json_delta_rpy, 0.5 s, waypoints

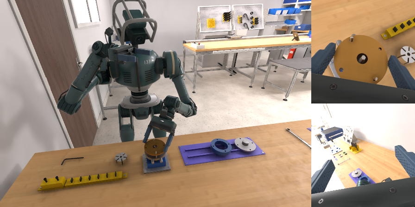R 383 19 469, 54 84 -7, 84 -54 0, 110. L 524 43 112, 58 -49 -65, -64 -77 1, 95. Base. Camera 1036 -2 604, -87 10 -48, 13 99 -4

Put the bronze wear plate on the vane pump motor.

{"right": {"position": {"x": -0.2, "y": 0.0, "z": 0.1}}, "left": {"position": {"x": 0.4, "y": -0.2, "z": -17.4}, "rotation": {"roll": 0.0, "pitch": -0.1, "yaw": 0.0}, "grip": 0.78}, "base": {"forward": -0.4, "left": 0.0, "turn_left": 0.0}}
